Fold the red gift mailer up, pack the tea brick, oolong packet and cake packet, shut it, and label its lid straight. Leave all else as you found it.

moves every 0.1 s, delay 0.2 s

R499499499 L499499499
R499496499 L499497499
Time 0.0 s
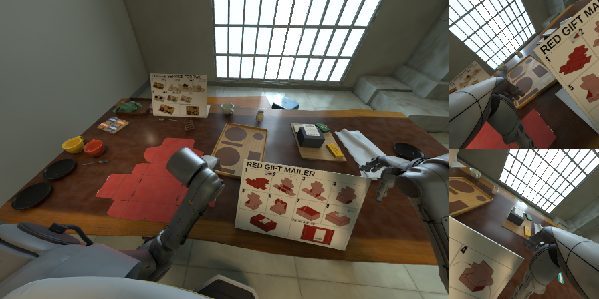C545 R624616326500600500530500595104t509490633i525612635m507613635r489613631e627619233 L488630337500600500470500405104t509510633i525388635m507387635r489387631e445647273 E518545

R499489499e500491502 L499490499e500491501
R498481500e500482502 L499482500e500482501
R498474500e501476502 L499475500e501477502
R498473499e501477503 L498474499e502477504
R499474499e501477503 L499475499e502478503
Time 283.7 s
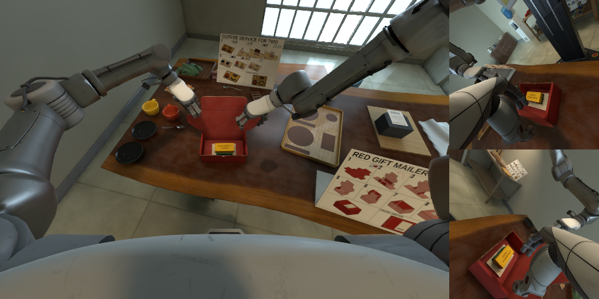C558 R529631364491598519402494482060t512513634i526589635m507589636r489544571e596513324 L463632384514598517424500565043t514479634i525420635m507419635r489457572e396567320 E500557

R515495510501481498500e493510506
R514496512501481498500e491512507
R513498515502482498500e489515509
R512500520502484499500e489521511
R505507528501490499500e490535513
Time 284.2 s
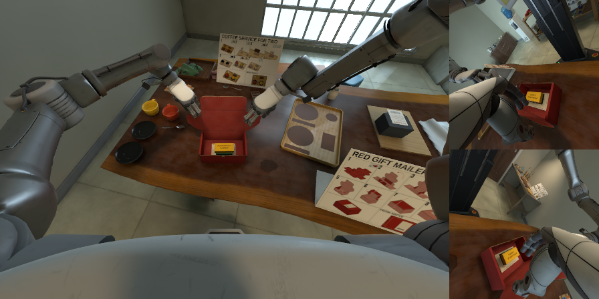C558 R536627369487598518414498449060t512513634i526589635m507589636r489544571e594515325 L462631384514598517424500565043t514479634i525420635m507419635r489457572e395567320 E500557

R498513533e488544514
R497511522e489534511
R498503508e495515504
hold
hold
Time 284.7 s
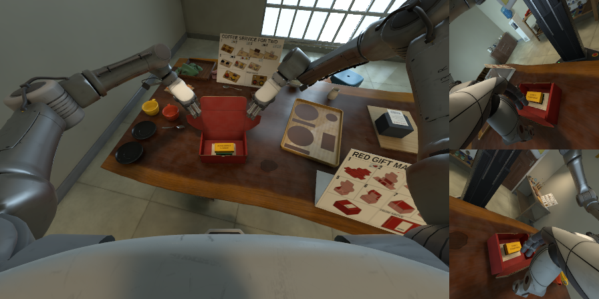C558 R538631382485597517423499436060t512513634i526589635m507589636r489544571e590530330 L462632384514598517424500565043t514479634i525420635m507419635r489457572e395567320 E500557

hold
hold
hold
R500500499 L501499500
hold
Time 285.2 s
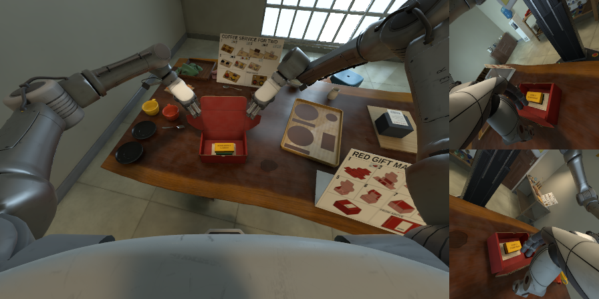C558 R537631383485597517423500436060t512513634i526589635m507589636r489544571e590530330 L462631384514598517424500565043t514479634i525420635m507419635r489457572e395567320 E500557

hold
L500499498
hold
Re502510501
Re511520499
Re516527497
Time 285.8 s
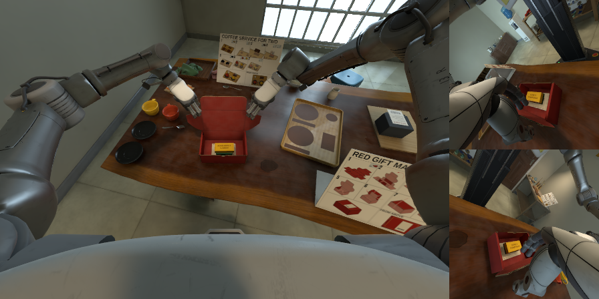C558 R537631383485597518423500436060t512513634i526589635m507589636r489544571e590530330 L463631384514598517424500565043t514479634i525420635m507419635r489457572e395567320 E500557

Re514528497
Re513528496
Re511530497
Re509533497
Re506531497
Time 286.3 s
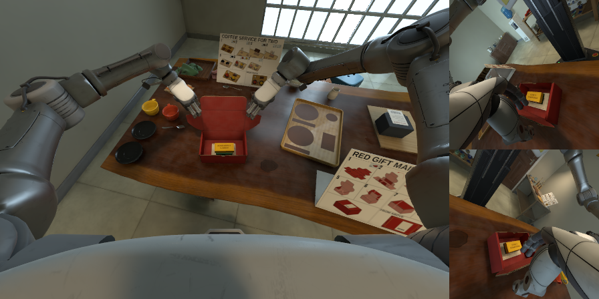C558 R537631383486597518423500436060t512513634i526589635m507589636r489544571e598540327 L463631384514598517424500565043t514479634i525420635m507419635r489457572e395567320 E500557

Re505531495
Re502531496
Re500531496
Re497532497
Re495532497
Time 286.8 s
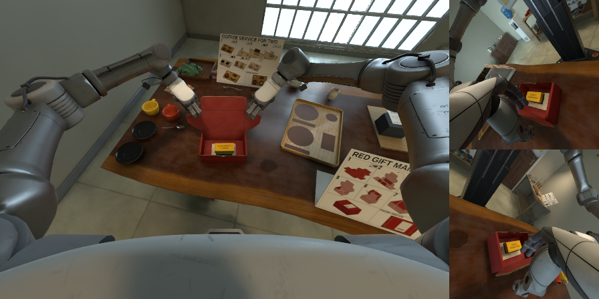C558 R537632383486597518423500436060t512513634i526589635m507589636r489544571e604555324 L463632384514598517424500565043t514479634i525420635m507419635r489457572e395568320 E500557

Re494526497
hold
R500499499
hold
hold
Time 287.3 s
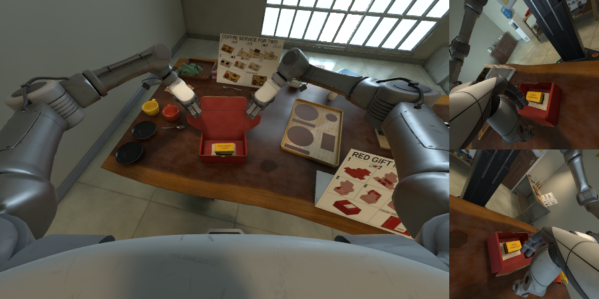C558 R537632383485597518423500436060t512513634i526589635m507589636r489544571e604568321 L463632384514598517424500565043t514479634i525420635m507419635r489457572e395568320 E500557

R500500498m499499500 L500500499
R499504498t501503500i500496500m499496500 L500504498
R499509498t501505500i500495500m500494500 L500509498501499499500
R499512498500501500500i500495500 L501512498
R499512498t501504500i500495500m500495500 L500513498500499500500
R499512498t501504500i500496500 L500512498500499500500
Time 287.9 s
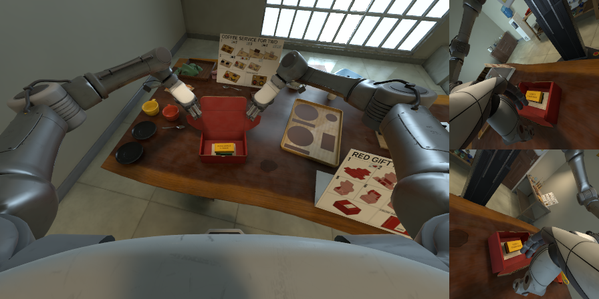C558 R537635383485597518423500436053t513516634i526585635m507584636r489544571e604569322 L463635384515597518424500565043t514479634i525420635m507419635r489457572e395569320 E500557

R498511498501502500500t500500499i500499500m500499500 L501511497501498500500
R498506495503508501500t500506499i499497500m500496499r500500499 L502506495503492499500
R498501492504514502500t500501500i500499500m500500499r500499500 L502502492504485498500
R497499489505517503500t500502500m500499499r500500499 L502499490505482497500e475502483
R497498490505518503500m500502500r500500501 L503499490506482497500e477500484
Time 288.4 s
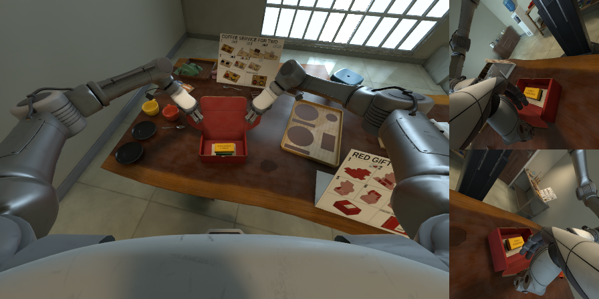C558 R536640382486597521418501443043t514521634i525580635m507579635r489544571e605572319 L463641382514597521418499558043t514479634i525420635m507419635r489457572e394573317 E500557

R497499491505519503500t500501500 L503499491506482497500
R496499492506518503500 L504500492506482497500t500499500
R495500492507518503500 L504501491507482498500t500499500
R495500492508518502500 L505500491508482498500t500499501
R494500491508517501500 L506500491508483498500t500498501
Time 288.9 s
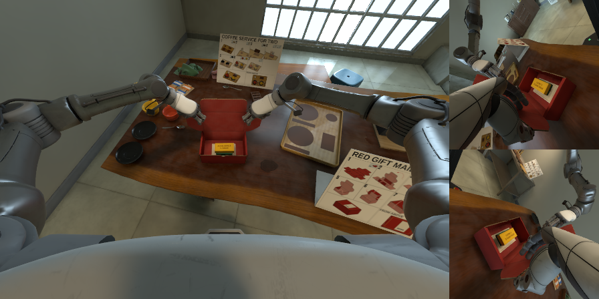C558 R535640379492594534404501473045t514520634i526580635m507580635r489543572e618572311 L465640380509594534404499528044t514480634i525420635m507419635r489457571e381573309 E500557

R494500491508517501500t500503500 L507501491508483498500
R494499492507517501500e499477507 L507501492507483499500t501495499i500501500m500501500
R493499492505517501500t500505500i500498500m500499500r500500499e496482508 L508501493506483500500t501490499i500504500m500504500r500499497
R492500494505517500500t501509499i499496500m500497500r500500497e496504503 L509500494506482500500t501492499i500503500m500503500r500500497
R491500495504517499500t500502500i500501500m500499500r500501500e497530495 L509500495506482501500r500500497
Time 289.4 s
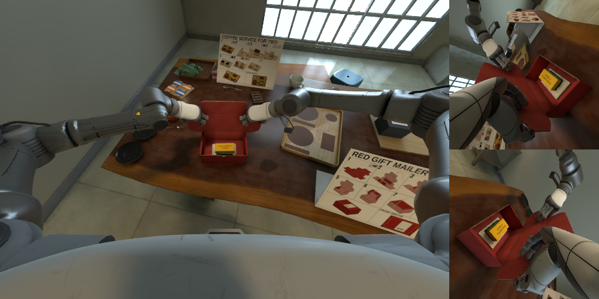C558 R533641376504588547400501506046t513519634i526580635m507581635r489543571e623563310 L467641377497588547400499496044t513480634i525420635m507419635r489457571e376581300 E500557

R491499496504519499500i500502500e494548490 L510500495506482502500m500502500r500500497
R490498496505519499500r500500502e489561485 L511499495505482501500t500502500i500497500m500498500r500500503
R487499494503514499500m500501500r500500502e484557487 L515499492503486500500t500503500r500500505
R482499491501509499500e480546492 L520499490501491500500
R477499492t501503499e476537497 L524500491
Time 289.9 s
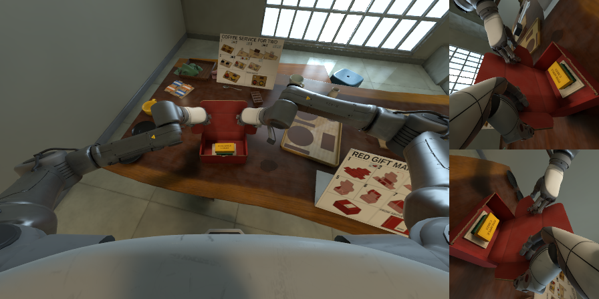C558 R528641374519585550407499536045t513519634i526580635m507580635r489543571e621578307 L471641375481585550406500465041t514478634i525421635m507422635r489457568e383601293 E500557

R475499494500502499500r500500499e475532499 L524499494
R484499496t501504499r500500499 L516499497
Rt501504500
R499499498t501504500 Lt501496499
Rt501504500 L501499498
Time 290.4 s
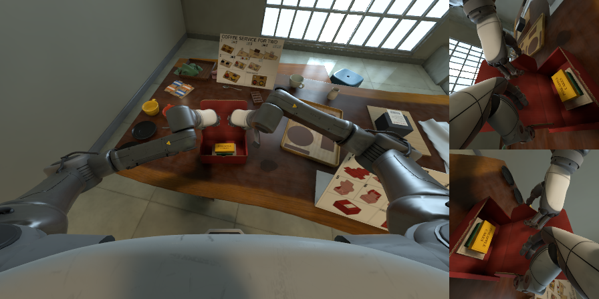C558 R519641371522585549409500541045t514520634i526580635m507580635r489544571e611596304 L480641372479584549408500460046t513482634i525420635m507420635r489457572e393608295 E500557

Rt501504500
Lt501496500
Lt501496500
R500499499501499500500t500501500i500497500m500498500 L500499499501501500500t500499500i500502500m500502500
R501499499502497500500i500495500m500496500e502503497 L499499499502503501500t500501500i500504500m500505500
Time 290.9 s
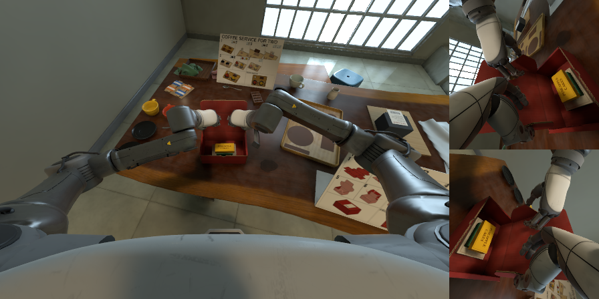C558 R519641371522584549409500541043t514521634i526580635m507580635r489544571e611596304 L481641372479584549408500460044t514480634i525420635m507420635r489457572e393608295 E500557

R503499498502495499500t500500499i500495500m500496500e503504494 L497499499502505501500i500504500
R504499498502494499500t500501500i500495500m500496500 L497499499502506501500i500504500m500505500
R503499499502493500500t500501500i500495500m500496500e505502494 L497499499502507500500i500504500m500505500
R503500499502493500500t500501500i500495500m500496500e504505493 L497499498502507500500i500504500
R503499499503493499500t500501500i500495500m500496500 L496498499502507500500i500504500m500505500
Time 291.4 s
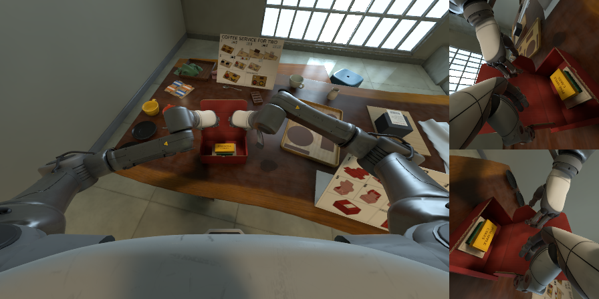C558 R520641371519583553406500534039t513520634i526574635m507575635r489544571e613597302 L480641372482582554405500468041t513483634i525425635m507426635r489457572e390606295 E500557

R503499499503493499500i500495500m500496500e504502495 L497499499502507500500i500504500m500505500
R503499499502494500500i500495500m500496500 L497499499503506501500i500504500
R503499499502494500500i500494500m500496500 L497499499503506501500i500504500m500505500
R504499499503493499500i500494500m500496500 L497499499502507500500i500504500m500505500
R503500499502493499500i500494500m500496500 L497499499502507500500i500504500m500505500
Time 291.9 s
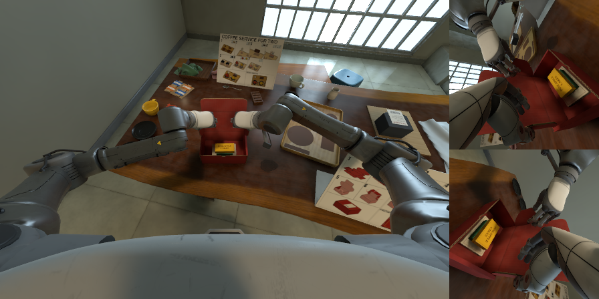C558 R522640371513580558403499522033t513519634i526566636m507569635r489544571e616598299 L478640372488580559402500479034t513483634i525431635m507433635r489457572e386603294 E500557

R503500499502493500500i500494500m500496501 L497499499502507500500i500504500m500505500
R503499499502493500500i500494500m500496501 L497499500502507501500i500505500m500505500
R503499499502494500500i500495500m500495500 L498498500502506501500i500505500m500505500
Rm500494500 L499499499i500505500m500505500
R500500497502499500500m500494500 L499501496502501500500i500505500
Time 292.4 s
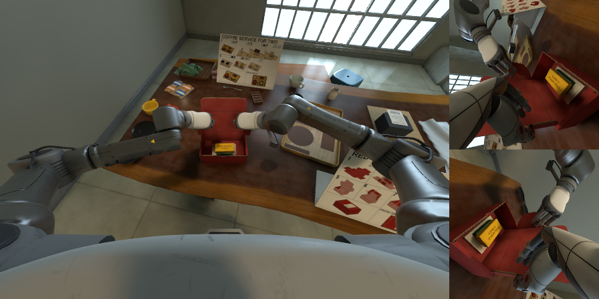C558 R523640372506577563400500509025t513519634i526557636m507563636r489544571e620594298 L477640372495577563400500492027t513482634i525437635m507441635r489457572e381598294 E500557

R498504490507500499500t501505500i500498500m500497500 L501504490507500500500i500505500
R498508483511500499500t502516498i498494498m499496497r500500499 L502508484511500500500t501491499i500502499m499502499r500500499
R498511480513500499500t503528494i496488495m499492494r500500497e499533469 L501511480513500501500t502478497i498506497m499507496r500500497
R499513480514500499500t504537487i495484492m499487491r500500497e495541461 L501513480515500501500t503466491i497510494m499512492
R499516481516500499500t503530488r500500497e491545454 L501517481516500501500t504464488i497513493m499514491r500500497
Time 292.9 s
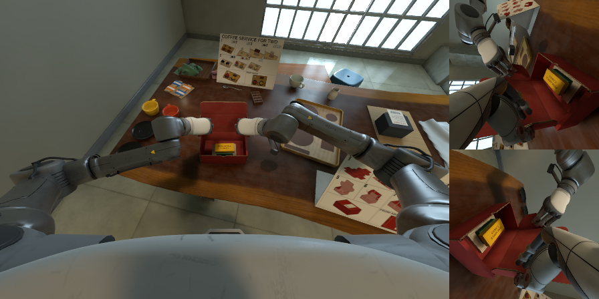C558 R523642368505570572400500508011t515526634i524550634m506555634r489544571e621598293 L477642368496569572400500494018t514480634i525444635m507446635r489457571e381603288 E500557

R499520481517500498500t503530488i496486493m499491497r500500497e488545448 L501520481517500501500t502475490i498509495m498509494r500500497
R500522482518500498500t503529489i495485492r500500497e482545442 L499522482518500501500t502474490i498511496m497513495r500500497
R501525483518500498500t503529489m498491497r500500497e474547434 L499525483518500501500t502474490i497512496m498513494r500500497
R502526486517501498500t503530488r500501497e470541436 L499526486518499501500t502473489i497513495m498514493r500500497
R502526489517501499500t503531487r500501497e471530446 L499526489517499501500t503470488i495512496r500499497
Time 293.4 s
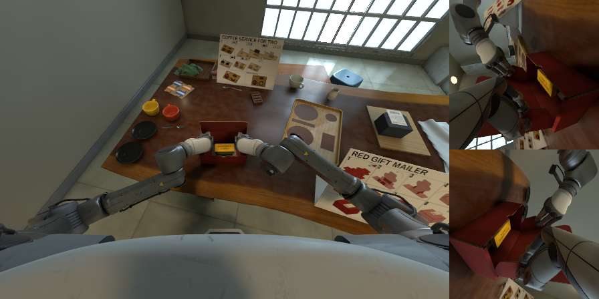C558 R523651360506546589400500507000t516534633i524547633m506548631r489544566e617620269 L477650361495545589400500494000t516465632i525451632m507452632r489457566e386623265 E500557

R502525492516501499500t503531487r500501497e476520460 L499526492516500501500t503469487m498512493r500499497
R502522494513501499500t503530487e482513473 L499523494513500501500t503469487i497512494
R502514496507501499500t503530487r500501498 L499515496t503468487i496510495r500499498
Rt503530487 L499506498502499500500t503468486
R501501500500500500500t503530488r499502499 Lt503468486r500499499
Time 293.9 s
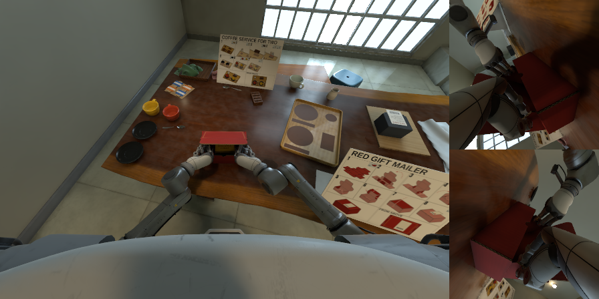C557 R523661356507520598400500507000t516534633i524547633m507548631r489545561e604634245 L477661357494520598400500494000t516467633i524453633m506454632r489456562e411640234 E500557

Rt503530488m498491495 Lt503468487i497511494r500498499
Rt503530488 Lt503468487
Rt501520494i496490495m499494497 Lt502478493i498507497m499508496r500499500
Rt500505499i499498499m500498499r500499500 Lt500495499i499502499m500502499r500501500
Rt500499500i499500500m499500500 Lt500501500i499500500m500499500r500502501
Ri499501500m500501500 Li500499500
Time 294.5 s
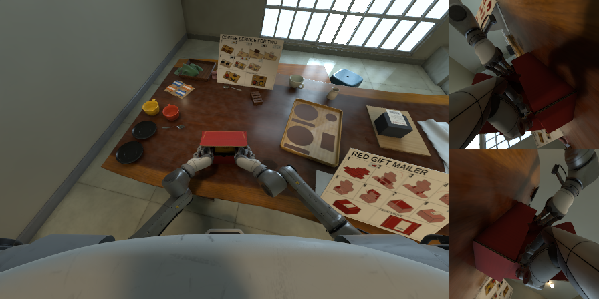C558 R523662356507519598400500507000t516534633i525547633m507548631r488547560e603635243 L476661356494519598400500494000t516466633i524453633m506453632r489453560e415641231 E500557

Rt500500499m500501500 Lt500499499i500497501m500499500
Rt500500499i500501500 L500500500500500500500t500499499i501494502m500499500
Rt500497499i501507502m500504500 Lt500502499i500497499m500496500
Rt499494500i501514500m500513501r501499504 Lt499505500i502484501m501486501r500501503
Rt498490501i502526501m501520503r501499506 Lt499509501i502477501m500480502r500501506
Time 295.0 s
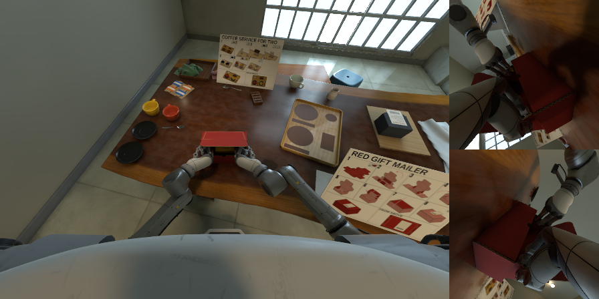C558 R523662356507519598400500507001t516532633i524548633m507550632r489546560e603635243 L476662356494519598400500494001t515470633i523453633m506452632r489455561e415641231 E500557

Rt499493501i501524499m500517503r500500507 Lt499506501i502482502m500481502r500501506
Rt500498501i500514500m500510502r500499506 Lt500502501i501488502m500488502r500500506
Rt500502501i500502501m499504501r500499505 Lr500500504
Rt500503501 Lt500497501r500500503
Rt500503501r500499502
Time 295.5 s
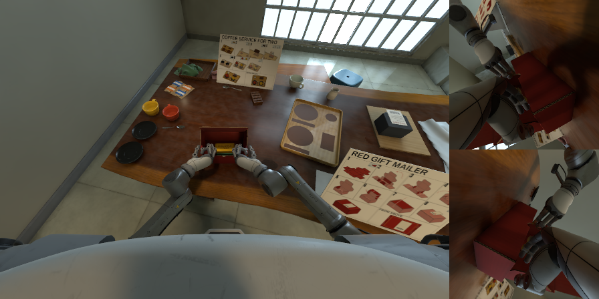C558 R524662356507519598400500508034t514523634i526574634m507570634r489545568e603634243 L476662356494519598400500494031t514477634i525431635m507430635r489457568e415641230 E500557

Rt500503500 Lt501497500
Rt501503499 Lt501497500
R500499497t500503499 L500499497t501497500
R500499491t500502500 L500499491
R500498483 L500498483
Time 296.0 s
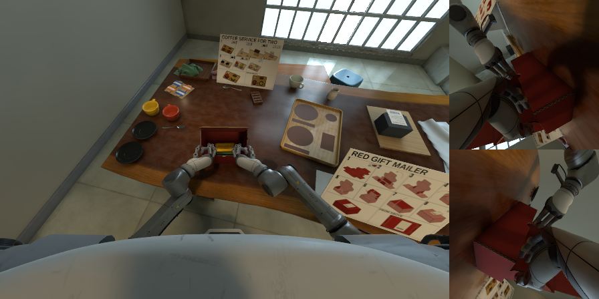C558 R524662356507519598400500508029t515527634i526572635m507572635r489543571e603635243 L476662356494519598400500494029t515474634i525428636m507428635r489457571e415641230 E500557

R499495475e497502475 L500495474500500500500t500499500
R499492468499500500500e495503467 L501492468499500500500
R497489463498500500500e493502461 L502489463498500500500
R497488466e492500463 L502488466
R498492480e495500478 L501493480
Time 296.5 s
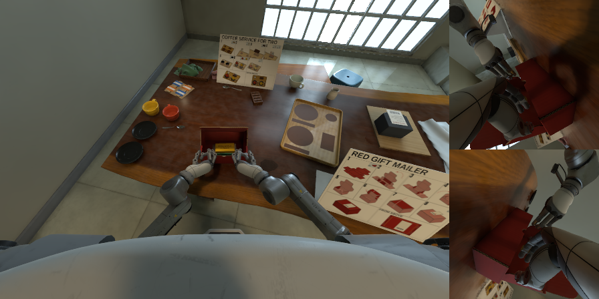C558 R523660346507521598400500507027t515529634i526572635m507572635r489543571e603635233 L477660346494520598400500494027t515471635i525428636m507428635r489457571e413640222 E500557

L501498494
hold
hold
hold
hold
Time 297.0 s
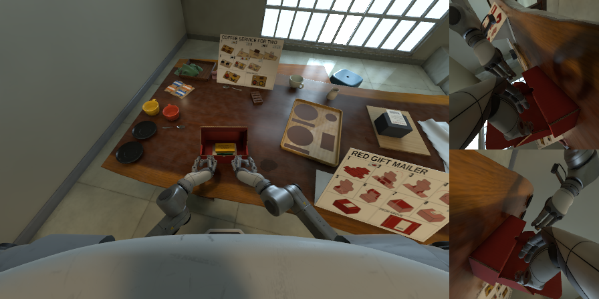C558 R523657337507522597400500508027t515529634i526572635m507572635r489543571e601635223 L477657337494521597400500494027t515471635i525428636m507428635r489457571e410638215 E500557

R499499497 L499498498
R499499498 L499499498
hold
hold
hold
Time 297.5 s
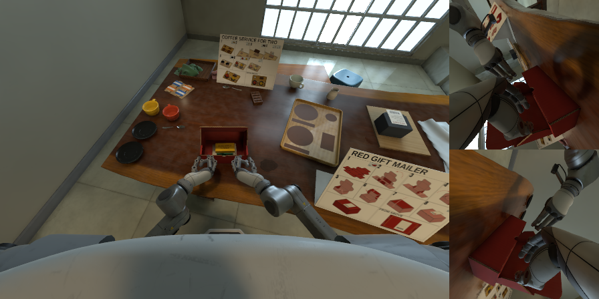C558 R522657337507522597400500508027t515529634i526572635m507572635r489543571e601635223 L477657337494521597400500494027t515471635i525428636m507428635r489457571e410638215 E500557

hold
Le493498505
hold
Le488497509
hold
Le480495516
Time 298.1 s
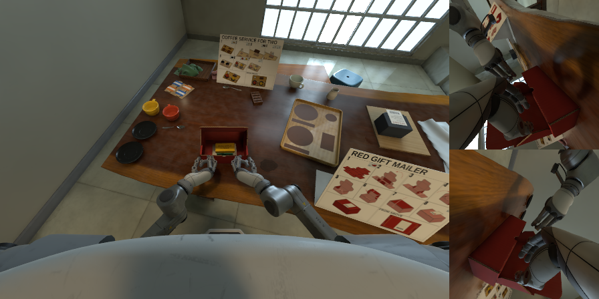C558 R522657337507522597400500508027t515529634i526572635m507572635r489543571e601635223 L477657337493521597400500493027t515471635i525428636m507428635r489457571e409637216 E500557

Le468490527
L500499500e459485539
Le458480548
Le460476553
Le466474555
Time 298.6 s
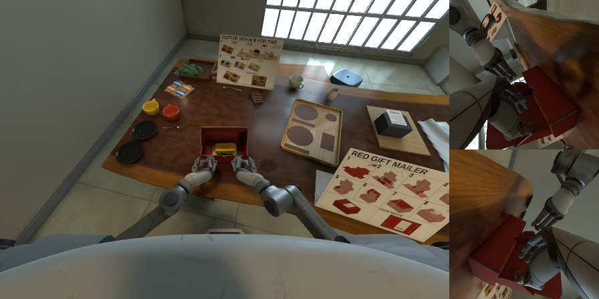C558 R523657337507522597400500508027t515529634i526572635m507572635r489543571e601635223 L477657337493521598400500493027t515471635i525428636m507428635r489457571e396633228 E500557

Le473473556
Le480472557
L500499499e487472557
L499499499e493476546
Le497487524
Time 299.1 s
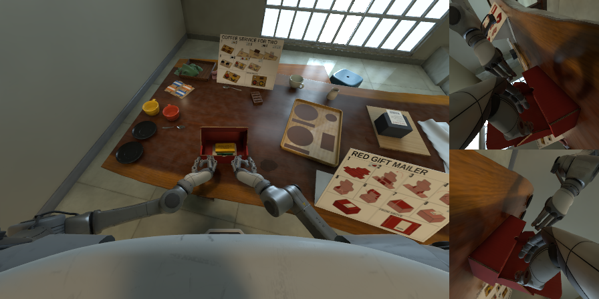C558 R523657337507521597400500508027t515529634i526572635m507572635r489543571e601635222 L477657337494521598400500493027t515471635i525428636m507428635r489457571e379620256 E500557

hold
hold
hold
R495495498496504505500t500499500i500501500m500501500 L479498499495500499500
R491490497493509510500t499495500i500505500m500505500 L457496499489499498500t499504500i500496500m500496500
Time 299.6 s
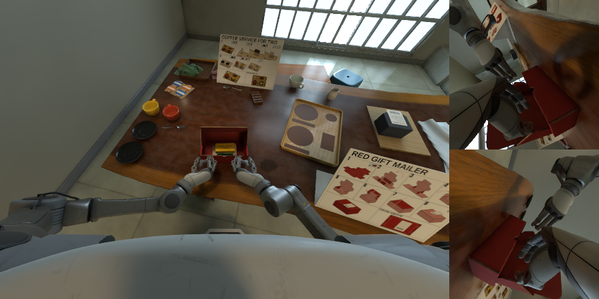C558 R523657336507521597400500508027t515529634i526572635m507572635r489543571e601635222 L477657337494521597400500494027t515471635i525428636m507428635r489457571e377614268 E500557

R488486495492512512500t499492500i500508500m500508500 L446494500486499498500t499507500i500492500m500493500e460454494
R488485495492512513500t498490500i500510500m500511500 L446494502486500498500t498510500i500490500m500490500e464450497
R490486496492512513500t498489499i500511500m500511500 L452495508484500498500t498511499i500489499m500489500
R491487498492511513500t499491499i500509500m500509500 L460495513482500498500t498510499i500491499m500490500
R491486498492511512500t499494500 L469496519482500498500i500494500
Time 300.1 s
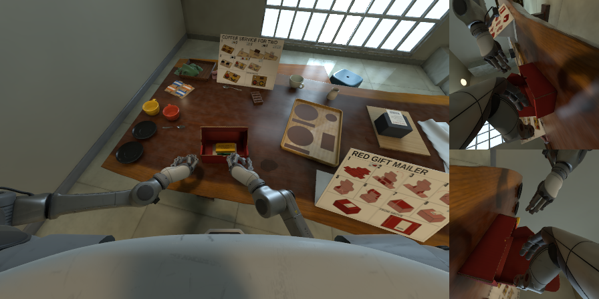C558 R518652335518536592405483525045t514521634i526581635m507581635r489543571e580640211 L455656337494542591400502493043t514479635i525419636m507419635r489457571e363596266 E500557

R491485498492511512500 L477497524481500498500
R493488498494509509500 L484497531481499498500
L489497533483499497500
R501498499499501501500 L495497522489500498500
hold
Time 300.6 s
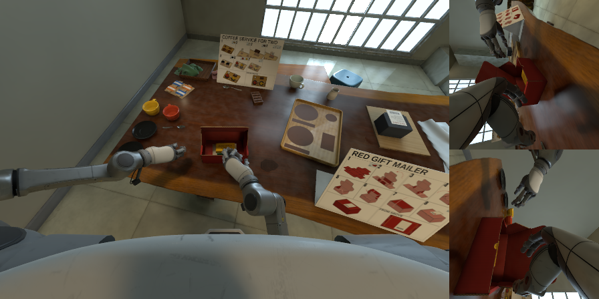C558 R514647334524551582415470543060t512513634i526588635m507588635r489543571e548638201 L442656348496568573400503492059t512487634i525412636m507411635r489457571e356578271 E500557

L501498499
hold
hold
R497495501502500502500
R491483505506498505500
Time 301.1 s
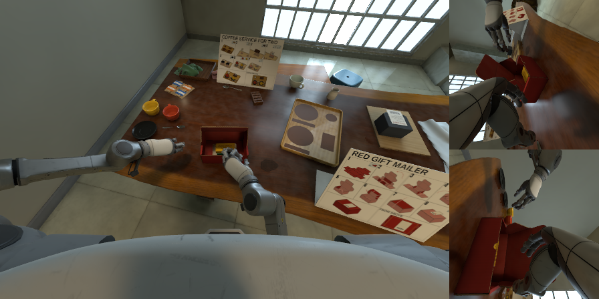C558 R514646334525552582416470544060t512513634i526588635m507588635r489543571e546637200 L440656353498575567400504492059t512487634i525412636m507411635r489457571e357575275 E500557

R481465508511496509500e513507515
R472448509516495514500e516509522
R465432507519493520500
R463420501521491525500
R465415492521489530500
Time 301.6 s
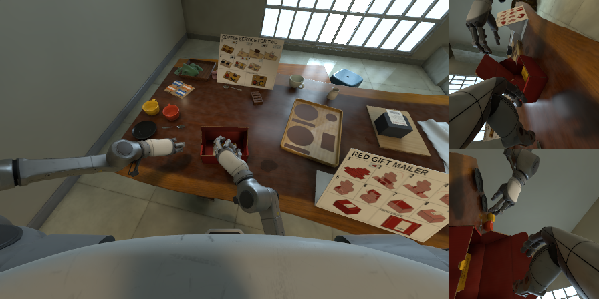C558 R503628338512540591420449532060t512513634i526588635m507588635r489543571e549640206 L440656353498575567400504492059t512487634i525412636m507411635r489457571e357575275 E500557

R469416484519487534500
R476422479515486536500e536507562
R484435478509485536500e537503569
R490455482500485534500e538497574
R493474489493486530500e536490577
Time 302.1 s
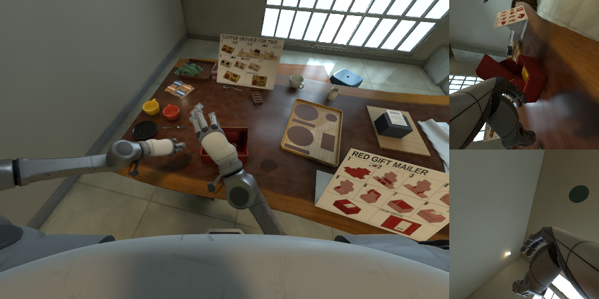C558 R486585331477507597461408498060t512513634i526588635m507588635r489543571e562645228 L440656353498575567400504492059t512487634i525412636m507411635r489457571e357575275 E500557

R494494498486488523500e533483576
R495513506481491516500e529477573
R497530513477495508500e526473567
R501543517475500500500e523469562
R507550519476504493500e520466556
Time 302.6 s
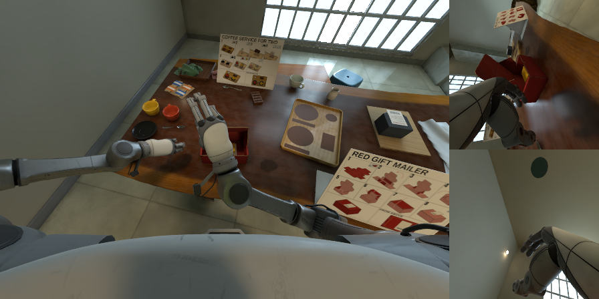C558 R481580329453513588503401516060t512513634i526589635m507589635r489543571e579638266 L440656353498575567400504492059t512487634i525412636m507411635r489457571e357575274 E500557

R515552520478508489500e518465549
R522549519480510487500e515466542
R527543517484511485500e512468536
R529536515488511485500e509471529
R526526511491510488500e506477522
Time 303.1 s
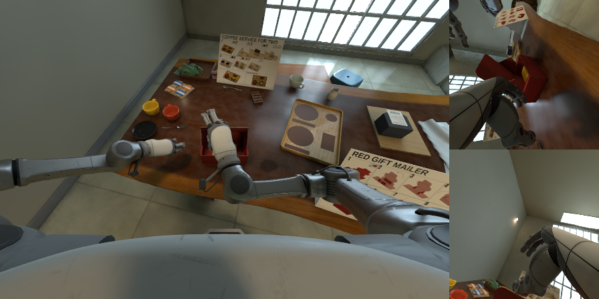C558 R487608339466551579495415553060t512513634i526589635m507589635r489543571e591621293 L440656352498575567400504492059t512487634i525412636m507411635r489457571e357575274 E500557

R520517507494508491500e503484515
R512509504496505494500e501491509
R506503501
hold
hold
